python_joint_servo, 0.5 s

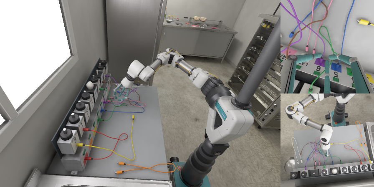R joints 110 57 -101 119 75 -81 -13, 648 -264 111, 39 -7 -92, 22 98 2, 19, tips 0 -26 199, 9 5 199, -10 5 199. Torso joints 276. Base. Camera 533 520 781, -4 -79 -61, -100 -2 9
arm.servo_j([1.925, 0.993, -1.757, 2.085, 1.308, -1.411, -0.229])
arm.gripper.move(0.019)
arm.move_thumb(0.000, -0.026, 0.199)
arm.move_index(0.009, 0.005, 0.199)
arm.move_middle(-0.010, 0.005, 0.199)
torso.move(0.276)
base.move(0.000, 0.000, 0.000)

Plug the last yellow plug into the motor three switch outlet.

arm.servo_j([1.930, 0.883, -1.744, 2.174, 1.336, -1.616, 0.324])
arm.move_index(0.009, 0.006, 0.199)
arm.move_middle(-0.009, 0.005, 0.200)
